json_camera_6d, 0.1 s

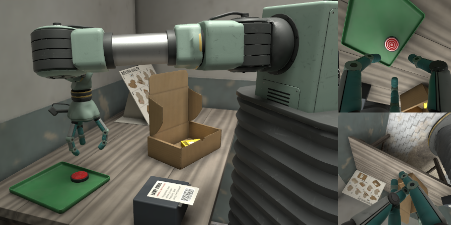R 450 -147 1127, -33 79 52, -45 36 -82, 28, tips 0 34 130, 13 12 155, -13 7 155. L -258 104 873, 1 96 29, -55 -24 80, 70, tips 0 43 146, 37 -21 147, -37 -21 146. Base. Camera 1286, 0 -96 -29
{"right": {"position": [0.450, -0.147, 1.127], "rotation": [0.834, 0.500, -0.233, -0.445, 0.360, -0.820], "gripper": 0.028, "thumb": [0.000, 0.034, 0.130], "index": [0.013, 0.012, 0.155], "middle": [-0.013, 0.007, 0.155]}, "left": {"position": [-0.258, 0.104, 0.873], "rotation": [-0.837, 0.163, -0.523, -0.548, -0.239, 0.802], "gripper": 0.070, "thumb": [0.000, 0.043, 0.146], "index": [0.037, -0.021, 0.147], "middle": [-0.037, -0.021, 0.146]}, "base": [0.000, 0.000, 0.000]}

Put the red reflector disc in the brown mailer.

{"right": {"position": [0.450, -0.147, 1.127], "rotation": [0.833, 0.501, -0.234, -0.445, 0.359, -0.820], "gripper": 0.028, "thumb": [0.000, 0.033, 0.130], "index": [0.013, 0.013, 0.155], "middle": [-0.017, 0.009, 0.156]}, "left": {"position": [-0.292, 0.128, 0.865], "rotation": [-0.863, 0.144, -0.483, -0.504, -0.250, 0.826], "gripper": 0.070, "thumb": [0.000, 0.043, 0.147], "index": [0.038, -0.022, 0.147], "middle": [-0.037, -0.021, 0.146]}, "base": [0.000, 0.000, 0.000]}
